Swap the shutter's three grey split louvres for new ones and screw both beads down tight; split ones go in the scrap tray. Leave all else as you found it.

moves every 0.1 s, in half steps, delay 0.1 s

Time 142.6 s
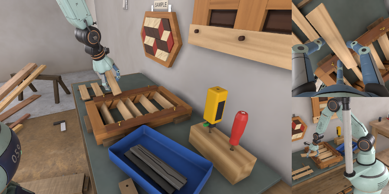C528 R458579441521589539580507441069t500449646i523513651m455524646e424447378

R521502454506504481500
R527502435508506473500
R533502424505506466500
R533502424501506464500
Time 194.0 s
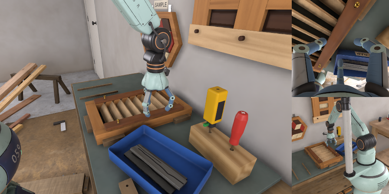C528 R509583385502600500548499412079t500452647i541524646m459524646e453458357

R530458416505474482500
R531458414503472481500
R530458416503472481500
R533458415503472481500
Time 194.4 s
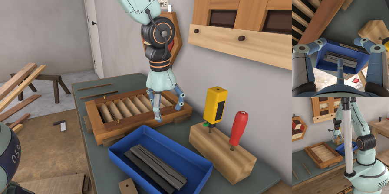C528 R516574367514599506564495423079t500452647i541524646m459524646e449449346

R534462414504472480500
R532476417503472481500
R527520439502480488500
R522564464502486492500
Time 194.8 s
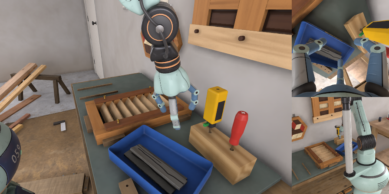C528 R524566349526596513577487437079t500452647i541524646m459524646e447444335

R516588488
R510586499499498497500
R504572505
R504548505
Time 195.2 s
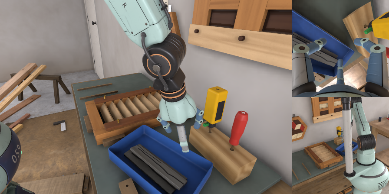C528 R528583345529594516580485442079t500452647i541524646m459524646e457454333

R504526502
hold
hold
hold
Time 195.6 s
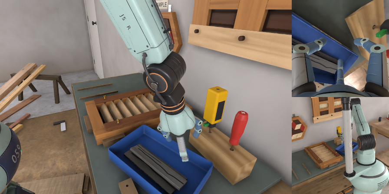C528 R528590345529594515580485442079t500452647i541524646m459524646e460459333

hold
R512500507498502499500
R523498513499504497500
R523498513499502497500
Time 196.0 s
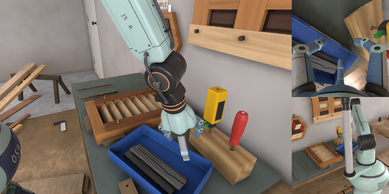C528 R530589346530594515580484442079t500452647i541524646m459524646e460459334

R518500510
R514500508
R515500506
R515500506i503502501
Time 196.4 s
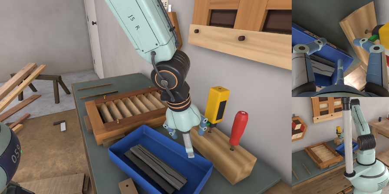C528 R534589348531594514579483441078t500452647i539523646m459524646e461461335

R511500506
R504500502
R498500499
R489500494i504501500
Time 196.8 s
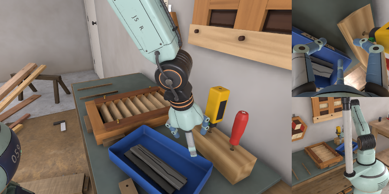C528 R535589349531594515579483441078t500452647i539523647m459524646e462462335

R481500489
R473494487
R472490489i500500499
R482492492i499500500
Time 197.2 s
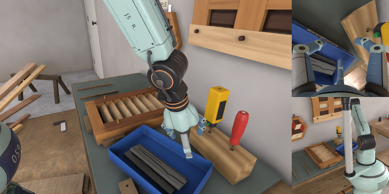C528 R531588347531594514579483441080t500452647i543524647m459524646e461460334

hold
hold
hold
hold
hold
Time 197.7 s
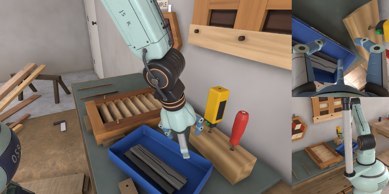C528 R529588346531594514579483441080t500452647i542524647m459524646e459458334

hold
R502476501504500505500t500503500i497498500m503498500
R504448502508498511500t500508499i490494498m510494499
R504424500507496516500t500504500i495497500m505497500
R507410499505496519500t500499500i501501500m499501500
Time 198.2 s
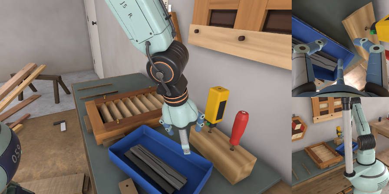C528 R530582346527595517580488441074t500455646i539522647m461522646e458455333

R508402502499494522500
R508400502492494523500
R509400505483498523500
R516404509478500520500
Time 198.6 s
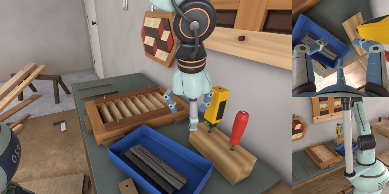C528 R531562346512598517583500444075t500454646i539523647m461523646e453449332

R539424517478500515500
R562446528481500510500
R577476534488500505500
R578500536496500503500
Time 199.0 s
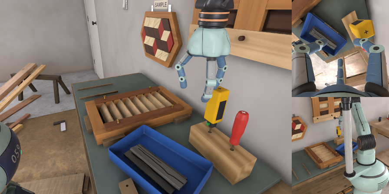C528 R538544350501600502583500444075t500454646i539523647m461523646e456454337

R568508531
R551508524
R526506514
R509504505
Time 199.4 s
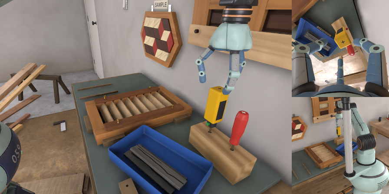C528 R552544356499600500583500444075t500454646i539523647m461523646e467472341

R502500501
hold
hold
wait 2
R498526504500502500500
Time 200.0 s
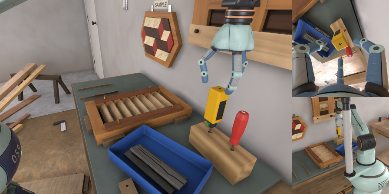C528 R553545357500600500583500444075t500454646i539523647m461523646e468474341

R496554507500504500500
R497572505
R499576502
R500570500
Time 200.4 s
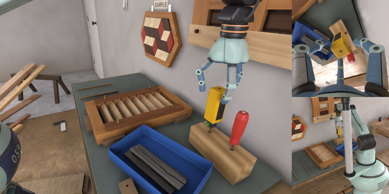C528 R553554358500600500582500443075t500454646i539523647m461523646e469476342

R500554500
R500530500
hold
hold
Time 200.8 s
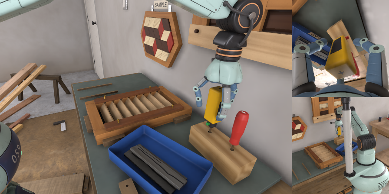C528 R553566358500600500582500443075t500454646i539523647m461523646e470480342

hold
Rt500505500i496497500m504497500
hold
Rt500505500i496497500
Rt500505500i496498500m504498500
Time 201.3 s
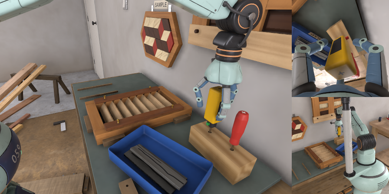C528 R553566358500600500582500443070t500457646i537521647m463521646e470480342

Rt500505500i496498500m504498500
Rt500505500i496498500m504498500
Rt500505500i496498500m504498500
Rt500505500i496498500m504498500
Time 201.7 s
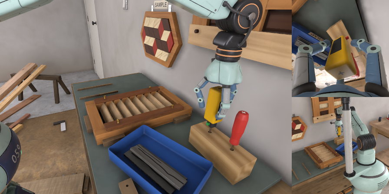C528 R553566358500600500582500443060t500463647i533519647m467519646e470480342

Rt500505500i496498500m504498500
Rt500505500i496497500m504498500
Rt500505500i496497500m504498500
Rt500499500i496497500m504498500
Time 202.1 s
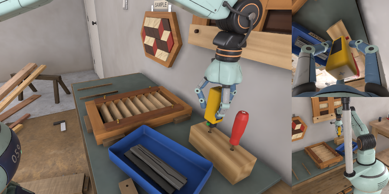C528 R553566358500600500582500443049t500468647i529517647m471517646e470480342

Rt500499500i495498500m499500500
Rt500502499i499500499m501499499
Rt500514496i487493495m514492495
Rt500524491i474486486m527484487
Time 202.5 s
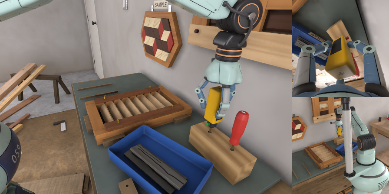C528 R553566358500600500582500443047t500468647i526514647m471517647e470480342

Rt500529487i467481479m535480480
hold
R502486501i469482480m533479480
R502460501
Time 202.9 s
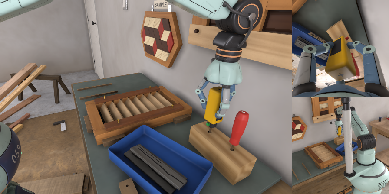C528 R553566358500600500582500443041t500472646i523513645m474516646e470480342

R500432500
R498408499
R484412505
R455432512
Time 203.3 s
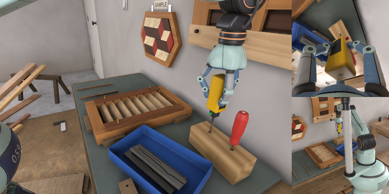C528 R553553358500600500582500443041t500472646i523513645m474516646e468475342

R427460517
R409482520
R401496523500498500500
R398500524
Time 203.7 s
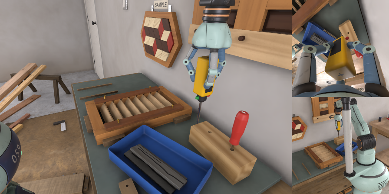C528 R539544361500600500582500443041t500472646i523513645m474516646e457457342

R401502523502500501500
R401502523
R398502524502500501500t500527487i469484481
R401502523
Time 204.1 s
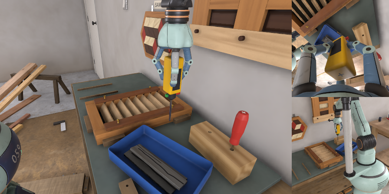C528 R517545366501600501582500443041t500472646i523513645m474516646e442442343

R401500523
R402500524
R402502524502498501500
R401502523
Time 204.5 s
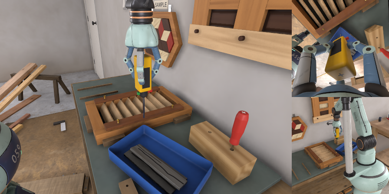C528 R495545371501600501582500443041t500472646i523514645m474516646e428433343

R414504519
R435510514
R458510509
Rm532478480
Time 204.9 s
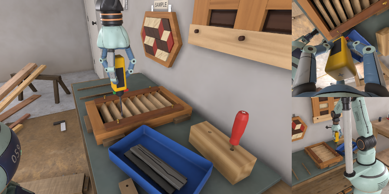C528 R476547375501600502583500444041t500472646i523514645m474516646e418428342

R497500501
hold
hold
hold
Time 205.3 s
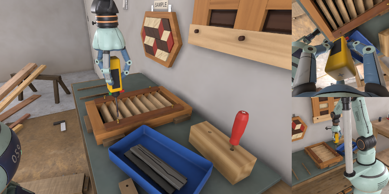C528 R474548375501600502583500444041t500472646i523514645m474516646e417427342

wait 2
R501502503497500501500
R499508506
R499510506497500501500
R501510503
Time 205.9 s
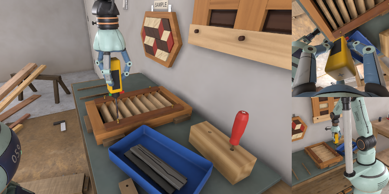C528 R474549376500600501583500444041t500472646i523514645m474516646e418428343

R500512500
R500514500
R500512500
R500516500
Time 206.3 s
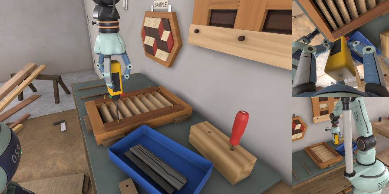C528 R474552376500600500583500444041t500472646i522514645m474516646e419429344

R500518500
Ri470482481m533480480
R500518500
hold
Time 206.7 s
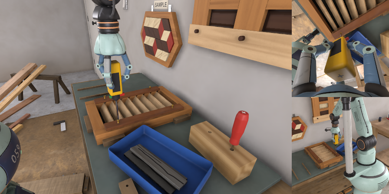C528 R474552376500600500583500444040t500472646i522513645m474516646e420429344

R501518498
R501518498
R500518500
R498520499
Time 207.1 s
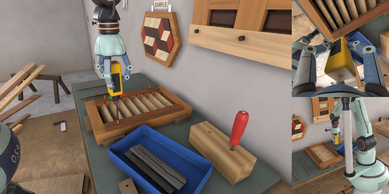C528 R474552376500600500583500444040t500472646i523513645m474516645e420429344

hold
hold
R500520500
hold
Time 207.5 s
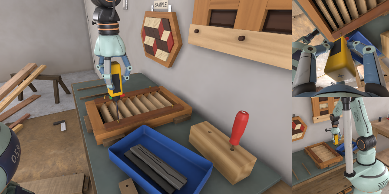C528 R474553376501600500583500444040t500472646i523513645m474516645e420429344

hold
R501520498
hold
hold
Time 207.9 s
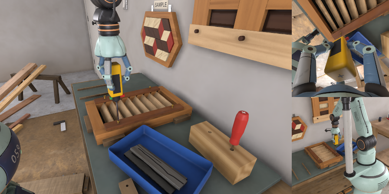C528 R474553376500600500583500444040t500472646i523513645m474516645e421429345

R498518499
hold
hold
hold
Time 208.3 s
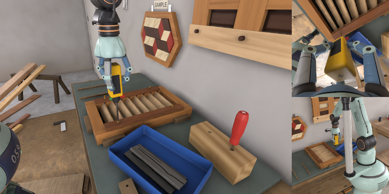C528 R474554376500600500583500444040t500472646i523513645m474516645e421430345

hold
hold
hold
hold
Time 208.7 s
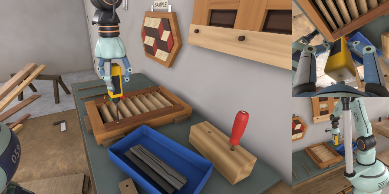C528 R474554376500600500583500444040t500472646i523513645m474516645e421430345

hold
Ri466490481m527475482
Ri464494482m523470483
Ri462499482m519465483
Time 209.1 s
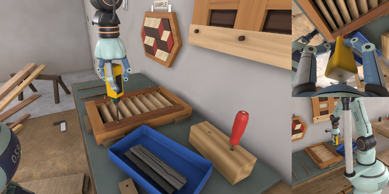C528 R474555376501600500584500445039t500475645i527502644m484526643e421430345

Ri461504483m516460483
Ri461505483m515459483
R500508500t501524488i460507483m514457483
Rt501524488i460508483m513456482
Rt501524488i459509483m512454482
